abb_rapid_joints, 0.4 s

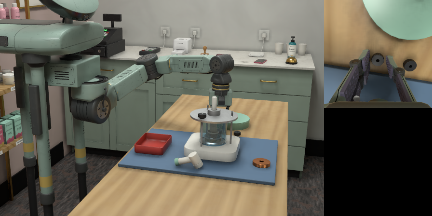R joints -75 104 79 103 74 98 49, 672 178 27, 0 0 -100, 98 19 0, 33. Torso joints 603. Base. Camera 879 -1408 564, -25 93 -28, 96 26 0
MoveAbsJ [-75.2,104.3,78.8,103.0,73.6,97.6,48.7], vmax, fine, tool0;
g_MoveTo 33.3;
Set_torso [602.5];
Set_base [0.0,0.0,0.0];

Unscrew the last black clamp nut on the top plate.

MoveAbsJ [-72.0,109.4,71.3,98.2,67.6,104.7,59.1], vmax, fine, tool0;
